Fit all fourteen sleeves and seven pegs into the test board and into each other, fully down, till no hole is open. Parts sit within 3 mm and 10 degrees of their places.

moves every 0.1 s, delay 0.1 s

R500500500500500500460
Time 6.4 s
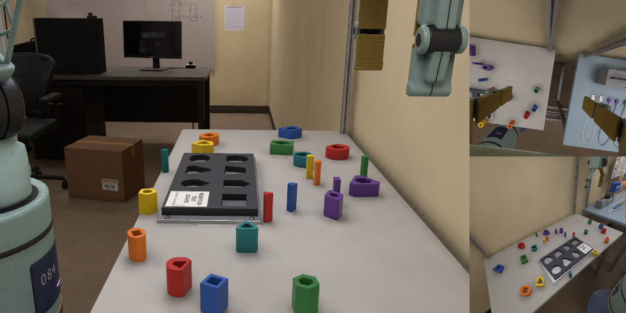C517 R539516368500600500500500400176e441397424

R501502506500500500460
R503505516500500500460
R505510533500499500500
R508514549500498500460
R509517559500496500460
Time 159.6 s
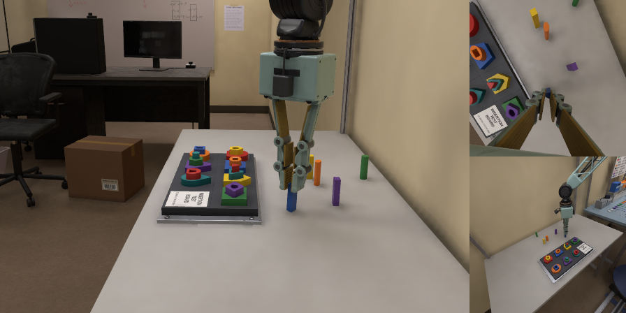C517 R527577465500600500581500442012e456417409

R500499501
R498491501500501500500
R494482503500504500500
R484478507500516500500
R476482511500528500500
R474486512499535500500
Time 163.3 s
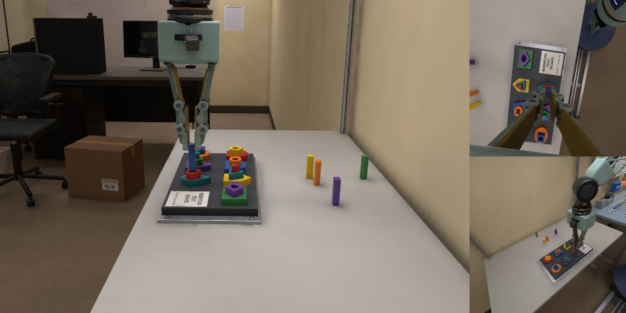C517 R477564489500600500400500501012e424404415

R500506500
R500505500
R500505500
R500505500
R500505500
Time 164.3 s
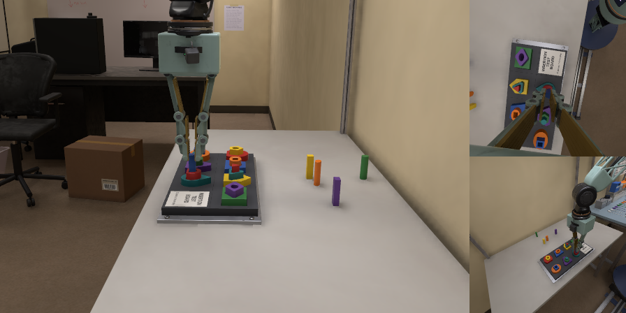C517 R476570489500600500400500501012e426406417

R500506500
R500505500
R500505500
R500505500
R500505500
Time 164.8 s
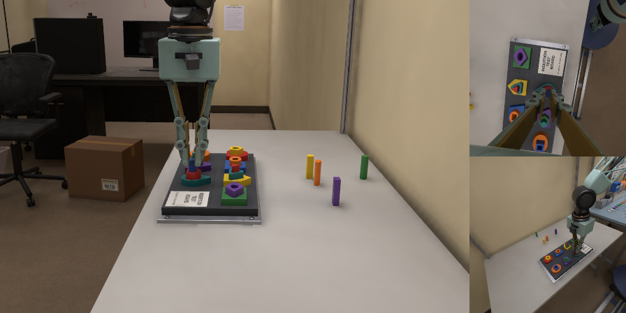C517 R477573489500600500400500501012e427408418

R500505500
R500506500
R500505500
hold
R500502500
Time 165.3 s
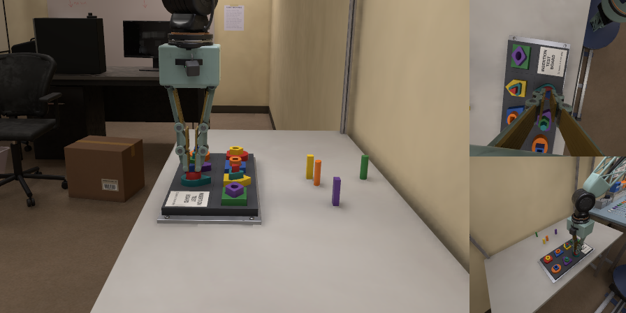C517 R476575489500600500400500501012e428409420

hold
hold
R500501500500499500514
R500500500500499500509
hold
R500499500
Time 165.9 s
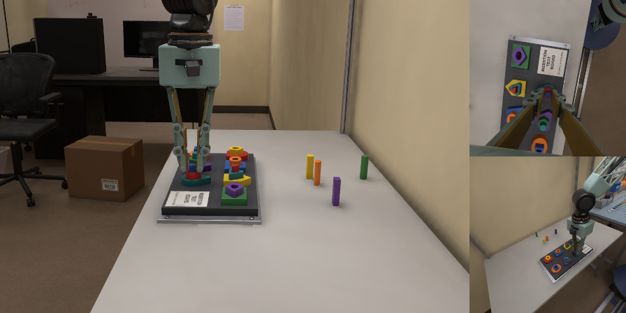C517 R476575489500600500400500500021e428409420

R500498500
R500496500
R500490501
R501482501500500500512
R508469503
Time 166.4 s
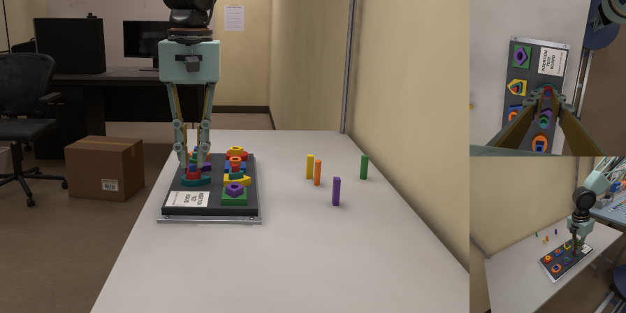C517 R476572489500600500400500500021e427408419

R518461506
R534469512
R548484518499501500500
R557501521
R558507521500501500500
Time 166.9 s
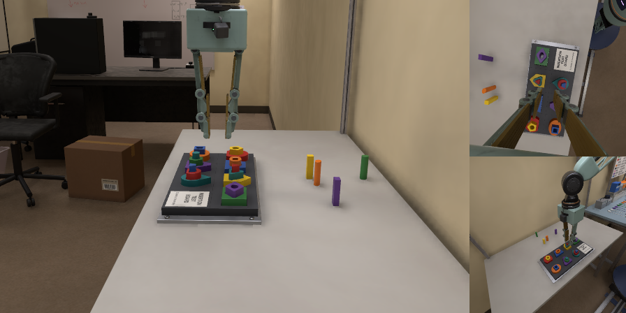C517 R493558495500600500400500501033e430408416

R559511521
R559512521
R558511521
R557511521
R551511519501501497500
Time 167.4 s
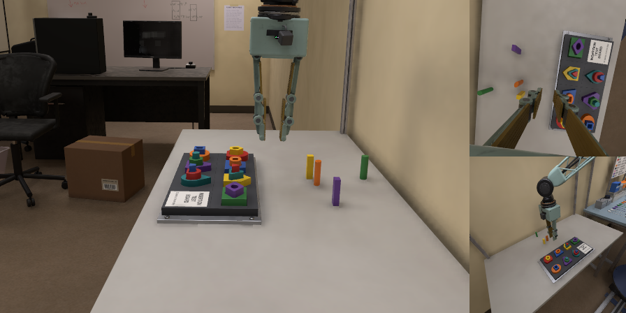C517 R524562506498600499400498501033e451425428

R545512516
R536513512
R527513510
R516512506
R508511503
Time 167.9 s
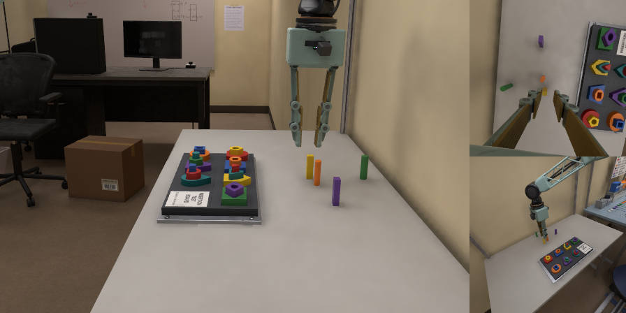C517 R543568513499600499400499502033e465442435

hold
R500503500501500499500
hold
hold
R501504500
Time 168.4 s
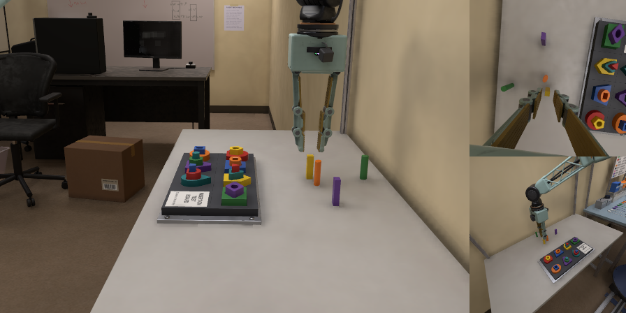C517 R544571514500600500400500502033e466444436

R500509500
R500514500
R500513500
R500510500
R500507500500500500474
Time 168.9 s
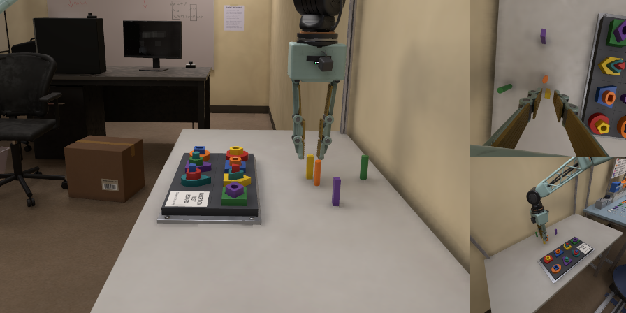C517 R544576514500600500400500502033e467445436

hold
hold
hold
hold
hold
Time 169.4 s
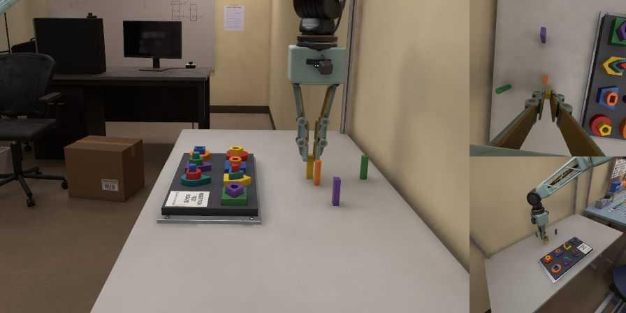C517 R544577514500600500400500502013e467446437

R499499501
R496493501
R491486503500498500500
R477482507500489500500
R463482512500479500500
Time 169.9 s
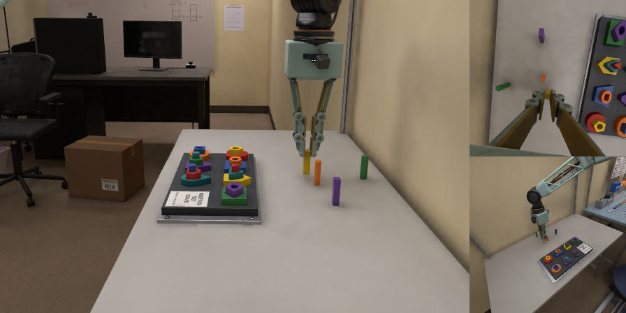C517 R541573515500600500400500499013e466444436

R454483514499470500500
R453484514499465500500
R453486515499464501500
R454487515500464502500
R454488514499463502500
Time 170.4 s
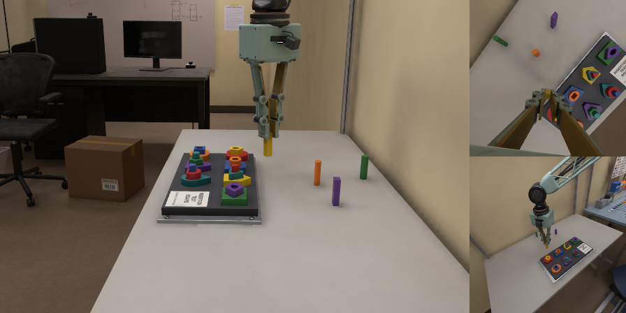C517 R517565522502600500418502443013e450433437

R454488514499463502500
R455490514500465501500
R458491513500467501500
R462493511500470502500
R466495511499474502500
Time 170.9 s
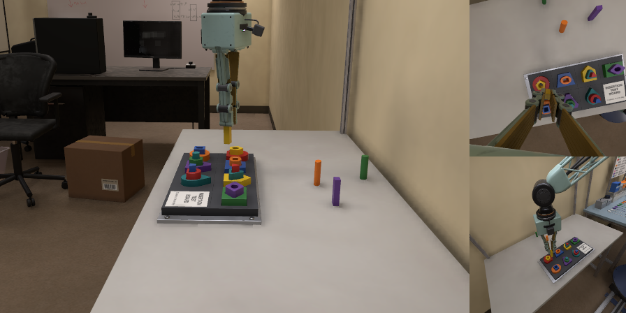C517 R493559530502600500470501404013e436425439

R469497510499480501500
R471500509500486501500
R477505507500492501500
R484509505
R492510503
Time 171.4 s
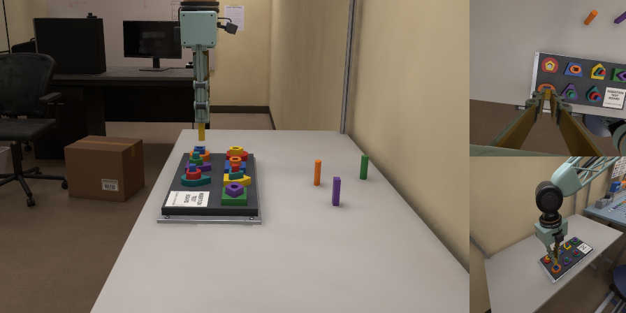C517 R478560534501600500499500400013e428423441

R498508501
R500504500
hold
hold
hold
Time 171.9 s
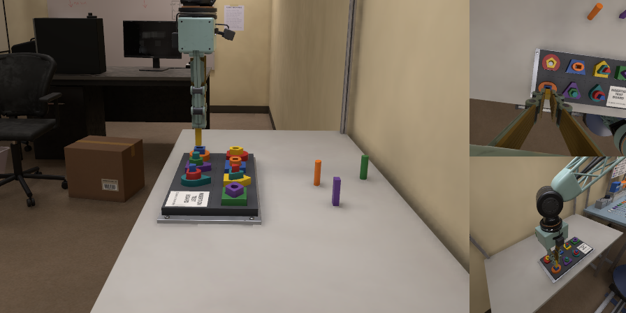C517 R477562535500600500499500400013e428424442

hold
R501501500
R502503500
R502504500
R501505500
R500505500
R500505500
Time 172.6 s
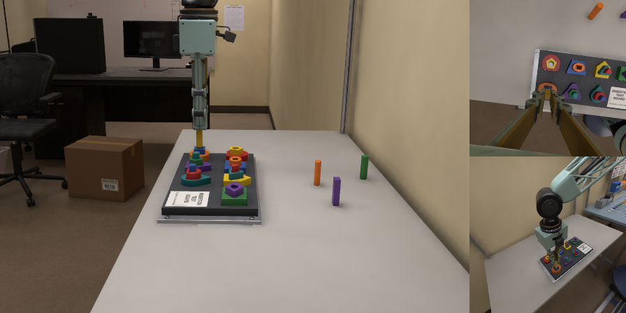C517 R478564535500600500499500400013e428425443

R500505500
R500505500
R500505500
R500505500
R500505500
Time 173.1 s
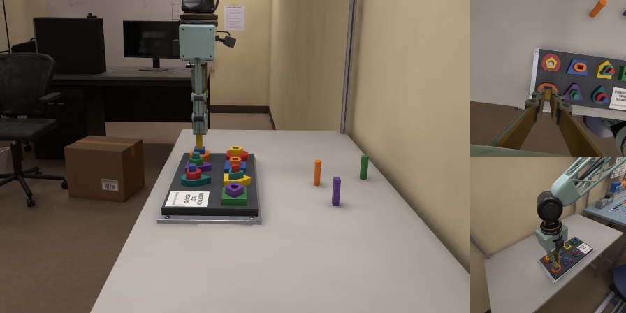C517 R478567535500600500498500400013e429426444

R500506500
R500505500
R500506500
R500505500
R500506500
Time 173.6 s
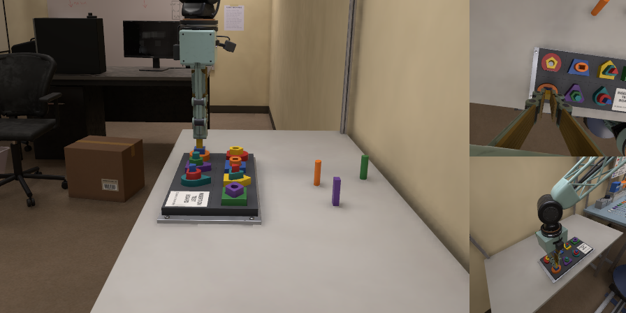C517 R478570535500600500498500400013e429427445

R500505500
R500505500
R500505500
R500505500
R500505500
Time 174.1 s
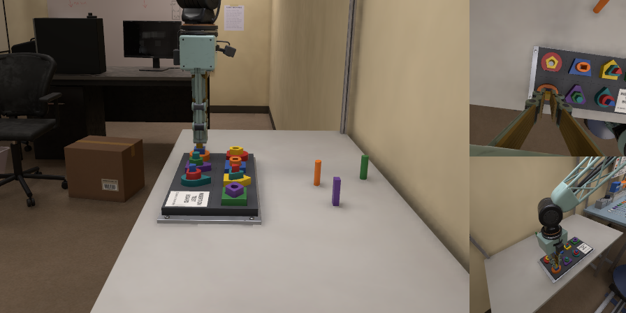C517 R478573535500600500498500400013e430428446

R500505500
R500505500
R500505500
hold
hold
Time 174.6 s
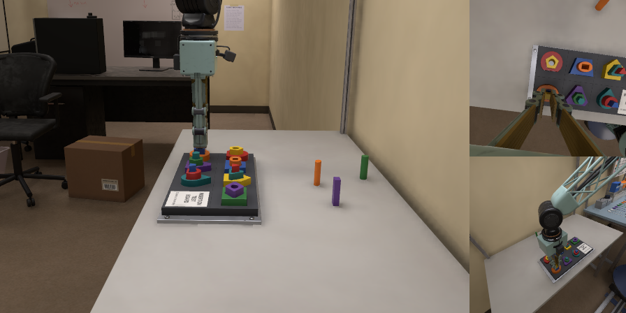C517 R478575535500600500498500400013e430429447

R500501500500500500515
R500500500500500500509
R500499500
hold
hold
R500497500
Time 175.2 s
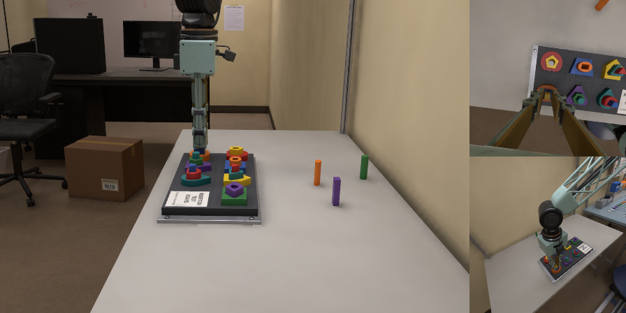C517 R478575535500600500498500400022e430429446

R501488500
R504479498500498500510
R521474490500492500500
R539476482500484500500
R552486476500476501500
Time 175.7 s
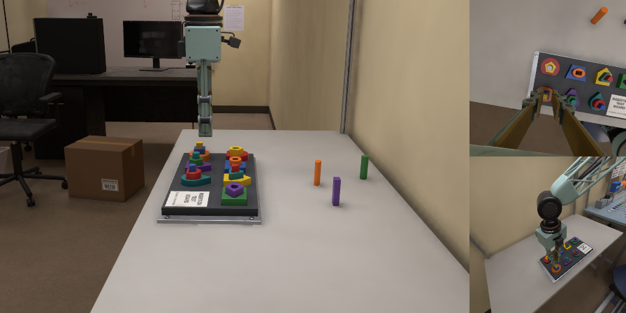C517 R484566532501600500507500400028e430426443

R555497475500470501500
R557504474500467500500
R557504474500466499500
R557504474500467498500
R558504474500467498500
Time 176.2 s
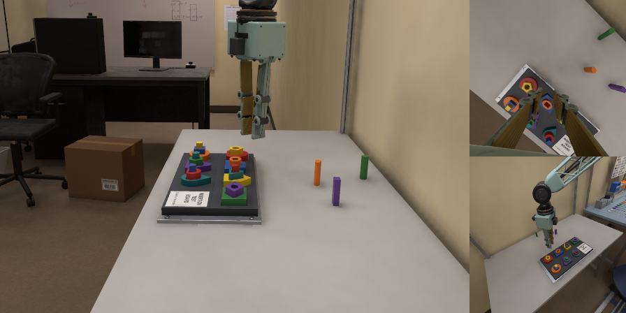C517 R513564518499600501561501420032e446428435

R556504474499468498500
R553504476499470498500
R547506479500475498500
R539508482500484499500
R528510488500492498500
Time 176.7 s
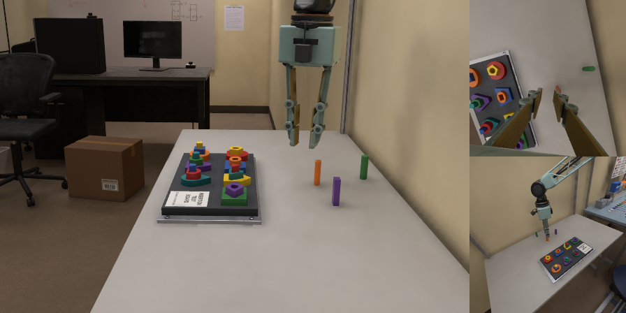C517 R541567505499600500593501463032e462435430

R515511494500497498500
R505508497
R502505500
hold
R499500500
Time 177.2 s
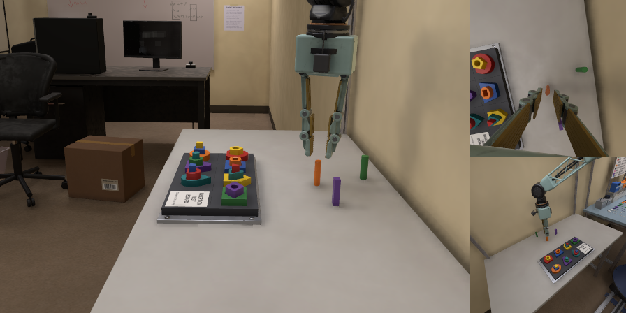C517 R547571503499600501594501467032e468439429

hold
R500502501
R501506502
R501511502
R501513501500499500500
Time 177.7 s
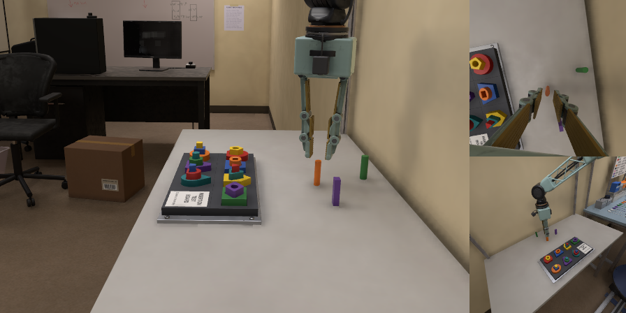C517 R547572503500600500594500467032e468440429

R501512501
R500509501
R500505500500500500468
R500502500
hold
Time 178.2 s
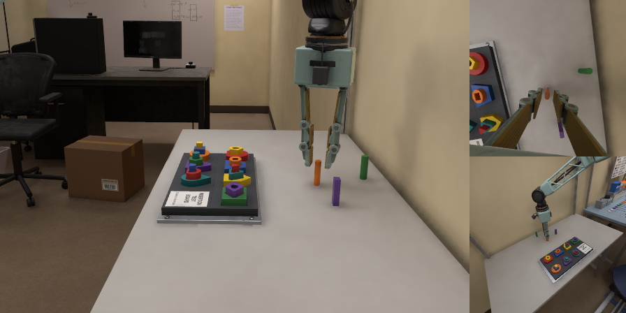C517 R547577503500600500595500468032e469442431

hold
hold
hold
R498497499
R496490496
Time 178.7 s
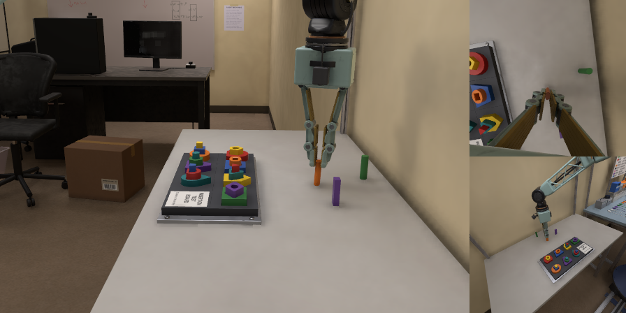C517 R547577503500600500595500468012e469442431

R487483489500499500500
R472479477500496500500
R459479468500492500500
R453480463499490500500
R452483461498490501500
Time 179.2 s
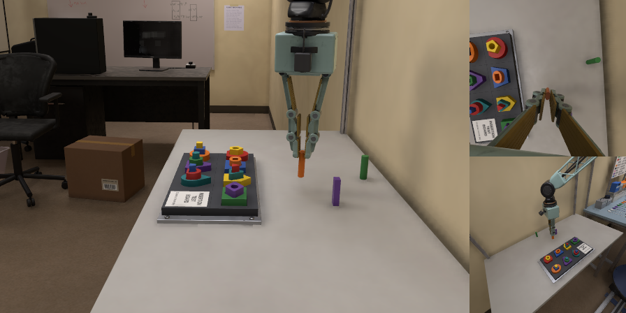C517 R534568493502600502597499476012e459428423

R453484461498490502500
R456486464498490503500
R460489468497491503500
R465491472497492503500
R470493476498494503500
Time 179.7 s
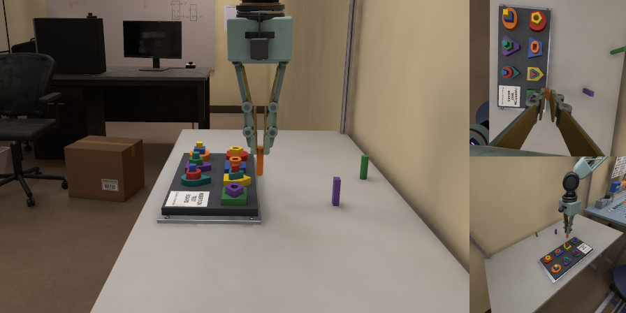C517 R510561474502600502600498493012e441408408

R475497480498496502500
R481502485
R488505490
R495507496
R498507499
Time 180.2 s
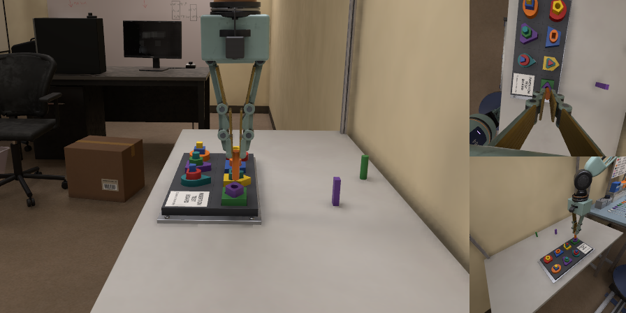C517 R499561465501600500600499498012e433402401

hold
hold
hold
hold
R500501500500499500500
R500502501500498499500
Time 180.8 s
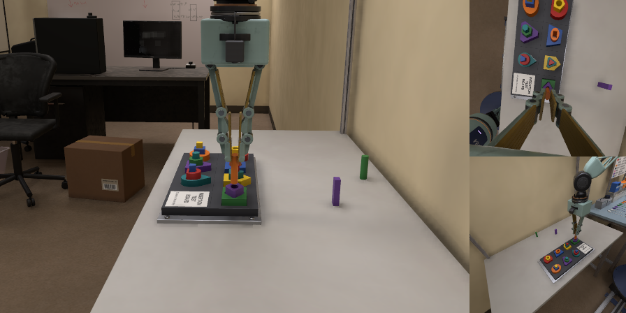C517 R499562465500600500600500498012e434402402

R499503502500498498500
R499504501
R500505500
R501506500
R500505500501500500500
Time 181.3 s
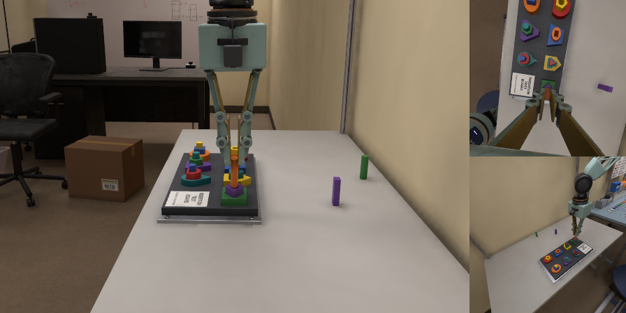C517 R499565466502600500600498501012e434403403

R500505500
R500505500
R500505500
R500505500
R500505500
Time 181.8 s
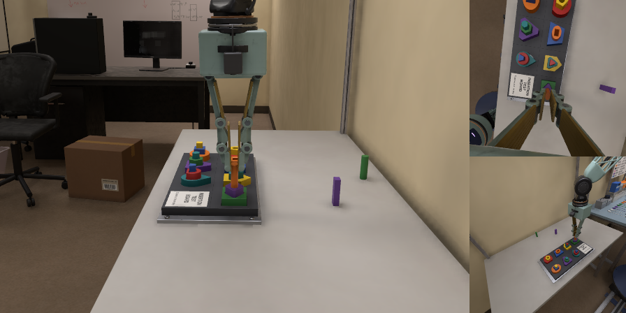C517 R499567466502600501600498501012e435404404

R500506500
R500505499
R500505500
R500505500
R500506500
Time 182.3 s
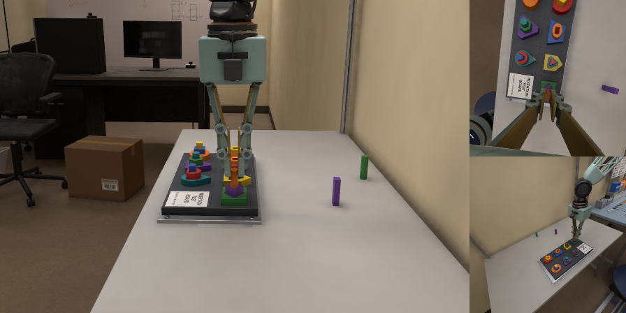C517 R499570466502600501600498501012e436405405

R500505500
R500505500
R500505500
R500505500
R500505500
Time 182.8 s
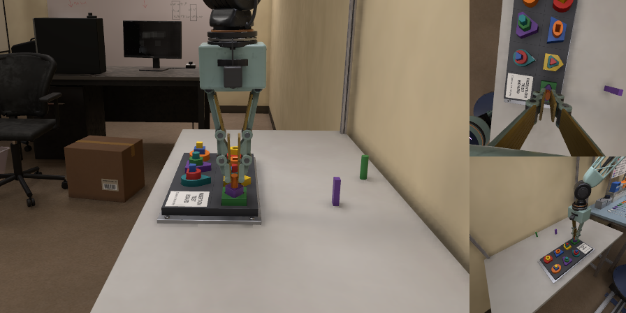C517 R499573466502600500600498501012e437406406

R500505500
R500505500
R500504500
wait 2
R500501500500500500515
R500500500500500500509
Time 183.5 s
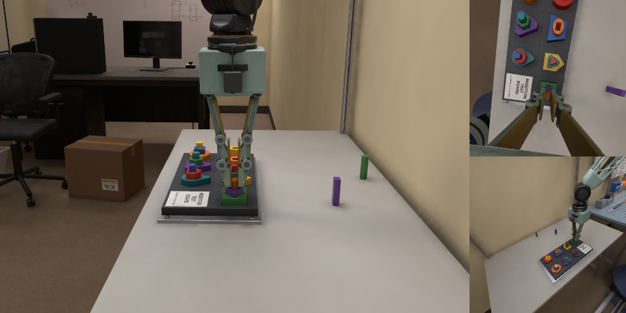C517 R499575466502600501600498501012e438407407

R500499500
hold
R500499500
R500497500
R500489500
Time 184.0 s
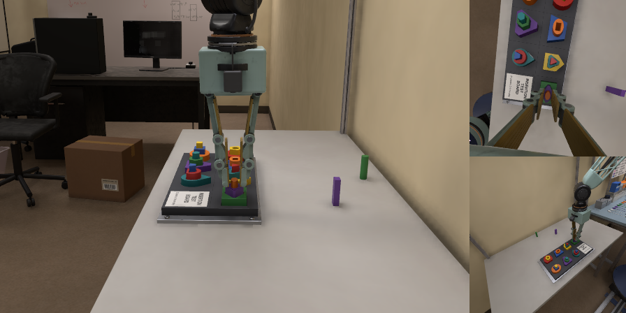C517 R499575466502600500600498501021e438407407

R502480500500500500509
R513470502
R528467504
R545481507499501502500
R559499509499502502500
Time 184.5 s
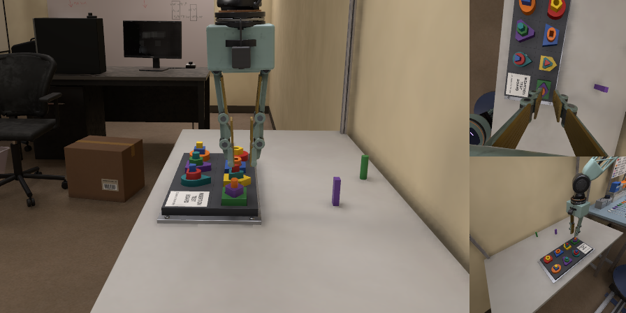C517 R505563467503600501600497501030e436404403

R566510510499503502500
R564509509
R561509510501502499500
R554509509501502498500
R543510506
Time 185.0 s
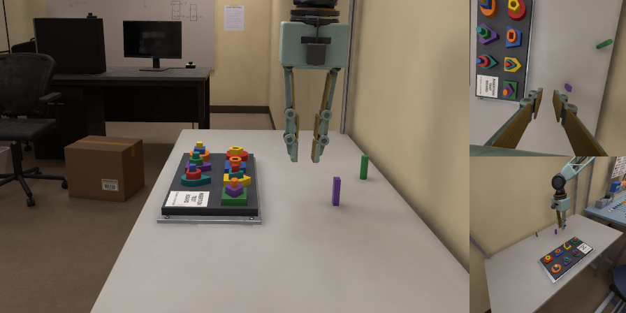C517 R537564471498600499600502497030e459419409

R533512505
R519514503
R508512501
R502507500
hold
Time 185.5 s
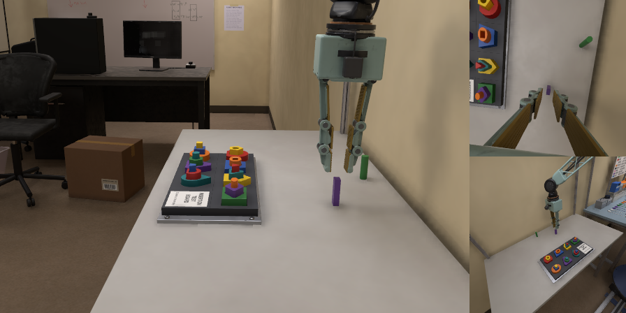C517 R551570473498600499600502496030e469429413

hold
hold
R500505500
R500510500
R500513500
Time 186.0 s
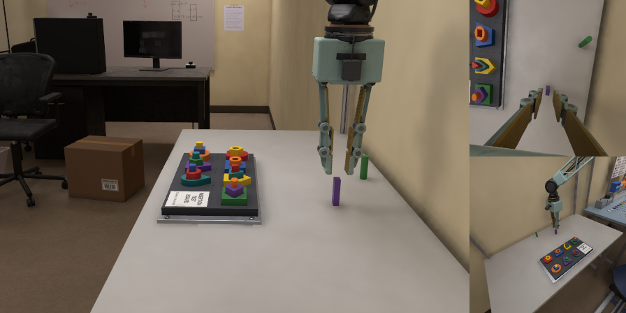C517 R552571473500600500600500496030e469429413

R500512500
R500510500
R500507500500501500470
hold
hold
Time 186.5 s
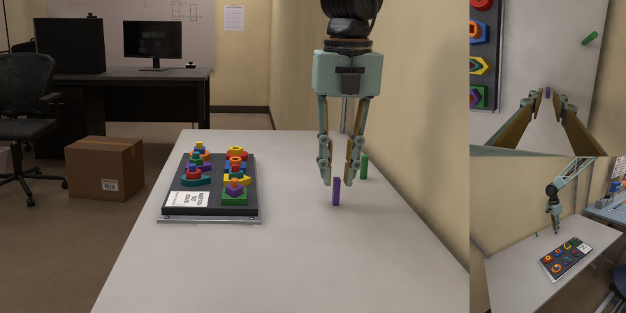C517 R551577473500600500600500496030e470431414

R501500500
hold
hold
R499499501
R496493503
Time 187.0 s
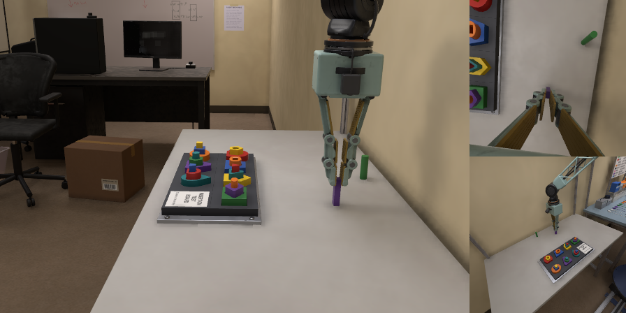C517 R552577473500600500600500495010e471431414

R490485507
R476480517500499500500
R461480528
R451481535499499500500
R448483538
